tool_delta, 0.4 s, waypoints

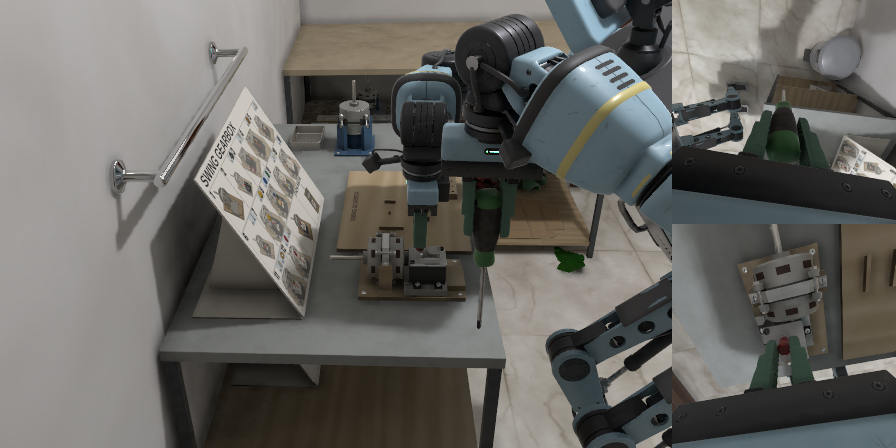R 122 619 993, -1 100 0, 7 0 100, 15. L 166 422 701, 1 100 0, -98 1 17, 31. Base. Camera 721, -2 51 86, 100 3 0

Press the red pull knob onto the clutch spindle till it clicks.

R500500500500500500515 L499500499500500500469 B500500500
